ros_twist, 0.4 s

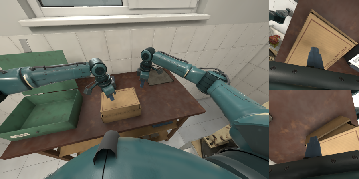R 531 -165 150, 0 11 -99, -94 33 4, 0. L 459 36 151, 0 -10 -99, 94 35 -3, 0. Base. Head -13 45. Camera 109 -18 553, 69 -16 -71, -22 -97 0

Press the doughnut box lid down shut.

right_twist: {linear: {x: 0.000, y: 0.000, z: 0.000}, angular: {x: 0.00, y: 0.00, z: 0.00}}
right_gripper: {position: 0.000}
left_twist: {linear: {x: -0.009, y: -0.001, z: -0.085}, angular: {x: 0.00, y: 0.00, z: 0.00}}
left_gripper: {position: 0.000}
cmd_vel: {linear: {x: 0.000, y: 0.000}, angular: {z: 0.000}}
head: {pan: 0.00, tilt: 0.00}
